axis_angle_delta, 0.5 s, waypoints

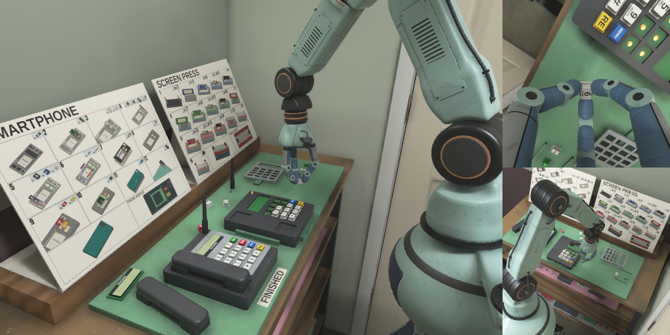R 327 -157 84, -14 8 -99, 99 0 -14, 13, tips 0 -14 147, 12 7 147, -13 7 147. Base. Camera 159 755 526, 29 -86 -41, -95 -32 2

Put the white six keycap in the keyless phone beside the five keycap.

position: 2.4 8.6 -0.8; rotation: -0.04 0.31 -0.95 33.5; gripper: 0.0; thumb: 0.0 0.3 -0.1; index: -0.4 -0.3 -0.2; middle: 0.3 -0.2 -0.1
